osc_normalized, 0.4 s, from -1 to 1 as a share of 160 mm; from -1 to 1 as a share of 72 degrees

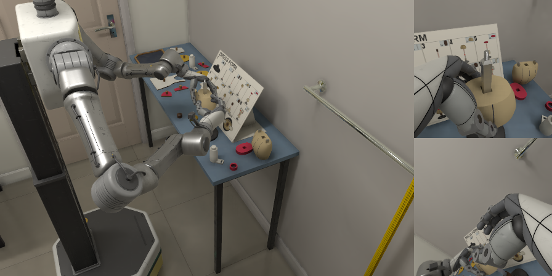R 502 -235 1160, 10 99 -3, 99 -10 4, 37, tips 14 24 134, 26 77 135, 7 77 135, -11 43 71. L 599 -5 1002, -1 -54 -84, -100 2 0, 77, tips 11 -5 134, 25 -96 136, 6 -99 136, -11 -96 131. Base. Camera 33 -1253 1916, 32 70 -64, 90 -43 -1

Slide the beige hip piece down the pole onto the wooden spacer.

[0.000, 0.000, 0.000, 0.000, 0.000, 0.000, 0.29, 0.000, 0.000, 0.000, 0.000, 0.000, 0.000, 0.000, 0.000, 0.000, 0.000, 0.000, 0.000, 0.001, 0.000, -0.400, 0.000, 0.000, 0.000, -0.19, 0.000, 0.000, 0.000, 0.000, 0.000, 0.000, 0.000, 0.000, 0.000, 0.000, 0.000, 0.000, 0.000, 0.000, 0.000]
